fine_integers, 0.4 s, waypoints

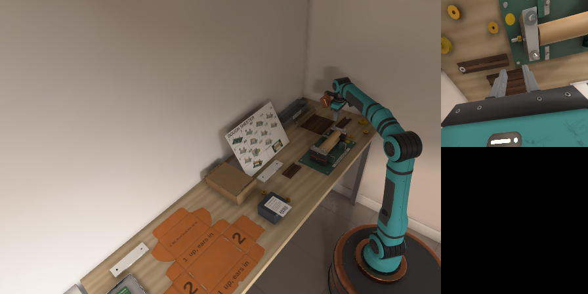R 437 -558 150, 0 1 -100, 33 94 1, 33. Base. Camera 349 1047 1269, 39 -66 -64, -90 -41 -13
43689,-55813,15000,-5330,-30948,-101,3297,0,0,0

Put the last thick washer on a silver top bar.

38804,-72034,12043,-5332,-30907,18,3296,0,-1,-1
